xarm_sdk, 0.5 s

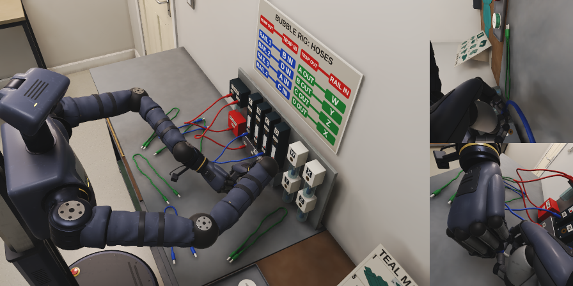R 608 -116 69, -16 0 -99, 0 100 0, 0, tips 18 36 106, 19 56 107, 7 45 62, -10 43 56, -22 41 51. L 587 -116 83, 75 0 -66, 1 100 0, 0, tips 16 -36 124, 17 -58 125, 7 -45 63, -10 -43 57, -22 -41 51. Base. Camera 170 -858 1157, 30 64 -71, 90 -43 0
right.set_servo_cartesian([608.1, -115.5, 68.5, -179.9, -9.1, 179.7])
right.set_gripper_position(0)
right.move_thumb(18.1, 35.7, 105.8)
right.move_index(18.6, 55.5, 107.5)
right.move_middle(6.6, 44.7, 62.4)
right.move_ring(-10.1, 42.8, 56.4)
right.move_little(-21.8, 41.3, 51.2)
left.set_servo_cartesian([586.9, -116.4, 83.0, 179.9, 48.4, 179.6])
left.set_gripper_position(4)
left.move_thumb(15.8, -36.0, 124.0)
left.move_index(16.6, -57.8, 125.4)
left.move_middle(6.8, -45.2, 63.0)
left.move_ring(-9.8, -42.8, 56.7)
left.move_little(-21.8, -41.2, 51.3)
base.move(0.0, 0.0, 0.0)

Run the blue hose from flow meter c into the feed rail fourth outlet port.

right.set_servo_cartesian([608.1, -115.4, 68.5, -179.9, -9.1, 179.8])
right.set_gripper_position(66)
right.move_thumb(18.3, 29.8, 107.4)
right.move_index(19.0, 61.1, 108.0)
right.move_middle(6.6, 44.8, 62.3)
right.move_ring(-10.6, 42.4, 55.9)
right.move_little(-21.2, 40.9, 51.9)
left.set_servo_cartesian([586.6, -116.5, 83.1, 179.9, 48.3, 179.5])
left.set_gripper_position(0)
left.move_thumb(16.4, -46.6, 120.8)
left.move_index(17.7, -46.2, 121.4)
left.move_middle(6.8, -45.2, 62.8)
left.move_ring(-10.0, -42.9, 56.5)
left.move_little(-21.5, -41.2, 51.2)
